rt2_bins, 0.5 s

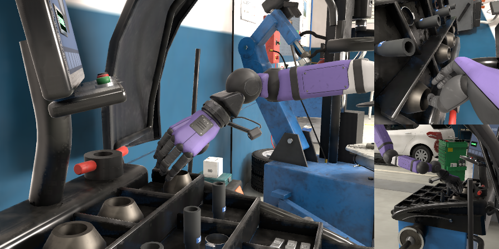R 614 42 52, 61 -10 -78, 10 99 -5, 21, tips 15 30 122, 21 67 123, 4 67 123, -12 63 120, -28 63 108. Camera 281 769 291, 38 -91 -17, -92 -38 -1

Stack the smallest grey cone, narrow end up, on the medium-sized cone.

0 131 128 110 134 163 128 225 127 129 127 128 122 127 128 122 128 128 120 127 128 125 128
